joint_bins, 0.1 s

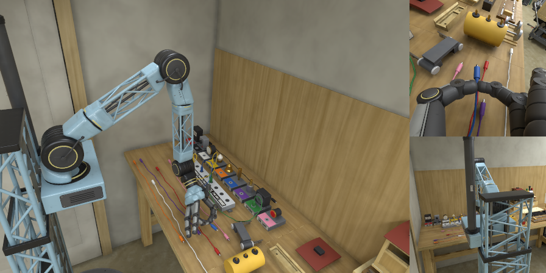R joints 0 53 -3 127 -102 48 -102, 565 -236 74, 13 -76 -64, -94 -30 16, 0, tips 0 -12 158, 30 112 168, 0 7 161, -30 103 172. Torso joints 663. Base. Camera 112 -981 973, 42 77 -47, 89 -46 5

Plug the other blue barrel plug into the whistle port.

128 128 128 128 128 128 128 0 128 128 128 128 127 129 128 128 128 128 127 129 128 128 128 128
